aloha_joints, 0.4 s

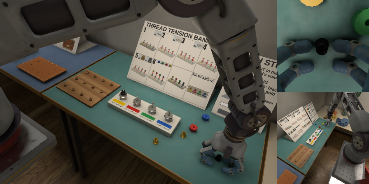R joints 50 65 82 0 33 35, 586 -484 -3, 0 1 -100, 10 -100 -1, 29, tips 18 -23 131, 18 22 130, -18 22 130, -18 -22 130. Torso joints 573. Base. Camera 120 -429 575, 68 40 -62, 55 -84 6
[0.864, 1.142, 1.429, 0.008, 0.575, 0.604, 0.23, 0.018, -0.023, 0.131, 0.018, 0.022, 0.130, -0.018, 0.022, 0.130, -0.018, -0.022, 0.130, 0.573, 0.000, 0.000, 0.000]

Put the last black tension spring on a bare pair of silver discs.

[0.864, 1.146, 1.427, 0.008, 0.572, 0.603, 0.15, 0.018, -0.018, 0.131, 0.018, 0.017, 0.130, -0.018, 0.018, 0.130, -0.018, -0.017, 0.130, 0.573, 0.000, 0.000, 0.000]
